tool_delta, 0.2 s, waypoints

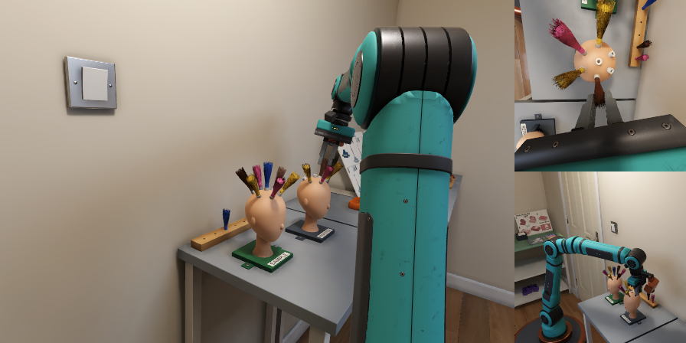R 219 156 914, -22 97 -3, -92 -20 34, 17. Camera 368, 1 21 98, 100 -5 0

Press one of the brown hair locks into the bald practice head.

R500500499500500500483
